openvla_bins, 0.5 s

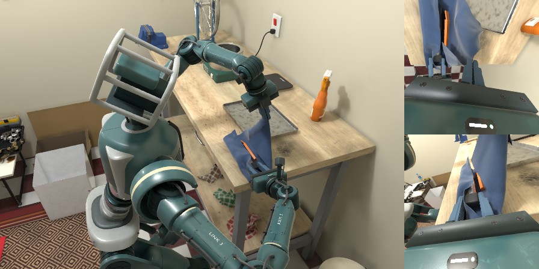R 186 116 1064, -32 -35 88, 94 -21 26, 32. L 223 -63 1045, 36 66 66, 87 -50 2, 2. Base. Camera 1647, -1 -79 -61

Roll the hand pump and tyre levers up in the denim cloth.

128 128 128 128 128 128 72 85 134 113 128 128 128 6 128 128 128
